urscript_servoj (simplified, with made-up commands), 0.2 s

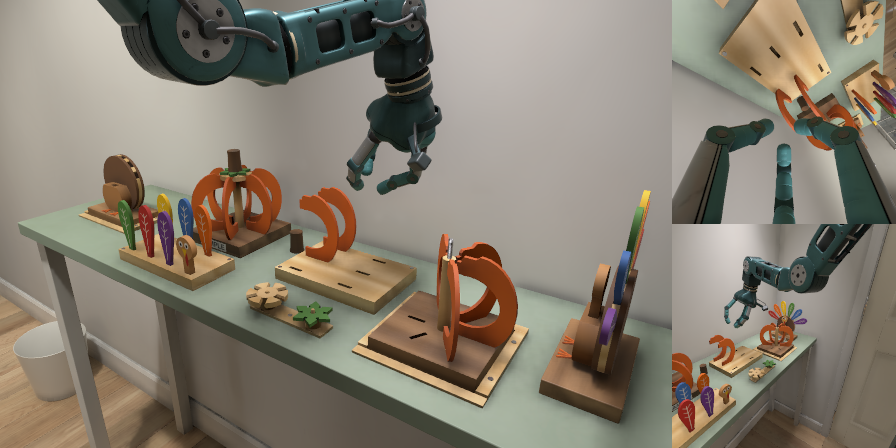R joints 8 28 72 -3 -80 -117, 579 6 166, 7 53 -85, -44 78 45, 29, tips 0 -23 153, 20 11 152, -19 11 152. Torso joints 830. Base. Camera 18 -446 381, 68 63 -37, 68 -73 -1
servoj([0.1356, 0.4904, 1.2625, -0.0486, -1.3998, -2.0385])
rq_move(206)
set_thumb([0.000, -0.023, 0.153])
set_index([0.020, 0.011, 0.152])
set_middle([-0.019, 0.011, 0.152])
set_torso([0.830])
set_base([0.000, 0.000, 0.0000])

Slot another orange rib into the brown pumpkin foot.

servoj([0.0855, 0.5685, 1.0641, 0.0069, -1.2957, -2.1242])
set_thumb([0.000, -0.023, 0.152])
set_index([0.020, 0.012, 0.153])
set_base([0.000, 0.000, 0.0003])
